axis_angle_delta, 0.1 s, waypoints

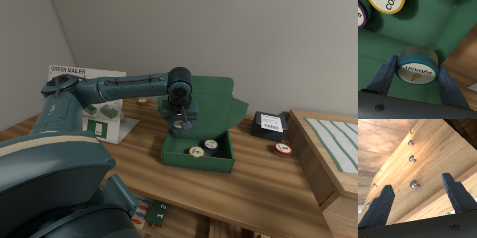R 492 -239 135, 28 -2 -96, 14 99 2, 71. L 409 372 111, 28 27 -92, -69 73 1, 56. Base. Head 45 33. Camera 93 62 430, 59 59 -55, 70 -71 0

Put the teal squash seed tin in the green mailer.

right position: 0.1 0.1 0.0
left position: 0.8 -1.0 -2.3; rotation: 0.12 -0.98 0.16 1.1; gripper: 4.6
base: 0.0 0.0 0.0
